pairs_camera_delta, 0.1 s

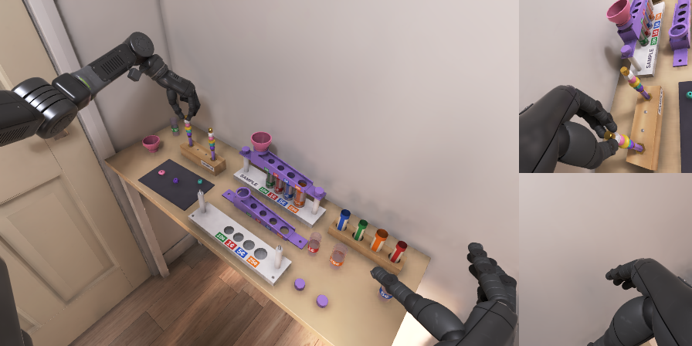R 206 113 358, -4 -44 90, 97 -24 -7, 96, tips 15 -12 123, 21 106 124, 4 106 125, -13 107 122, -28 104 102. L -232 -181 919, -2 73 68, -100 -2 0, 7, tips 15 -36 124, 24 -58 126, 5 -59 125, -10 -42 56, -22 -42 51. Base. Camera 659, 2 -73 -68

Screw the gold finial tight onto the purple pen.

R: position x=+0 y=+0 z=+0 rotation rx=+0.1 ry=+0.0 rz=+0.0 | L: position x=+0 y=+1 z=+1 rotation rx=+0.4 ry=-13.9 rz=-12.7 grip=+5 thumb thumb_x=+0 thumb_y=+3 thumb_z=+0 index index_x=+0 index_y=-3 index_z=+0 middle middle_x=+0 middle_y=-3 middle_z=+0 ring ring_x=+0 ring_y=+0 ring_z=+0 little little_x=+1 little_y=+1 little_z=+0 | base forward=+0 left=+0 turn_left=+0.0
